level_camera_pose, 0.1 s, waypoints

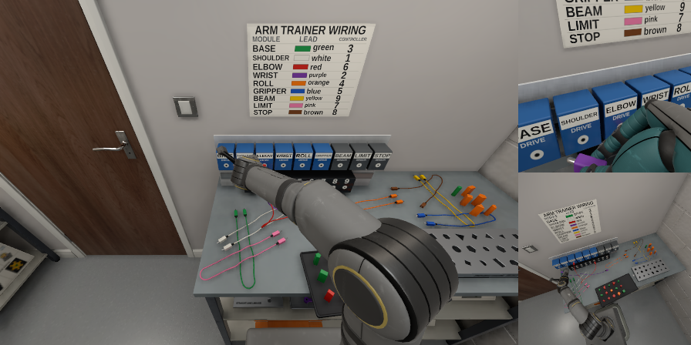R -62 412 530, -54 68 49, 68 1 73, 3, tips 15 27 105, 13 47 106, 6 38 53. Base. Camera 667, 0 63 77, 100 0 0
R484603383446568549568501573003t500500500i500500500m500500500 B500500500

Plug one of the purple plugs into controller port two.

R484621382464570562586500550000t501517494i504481493
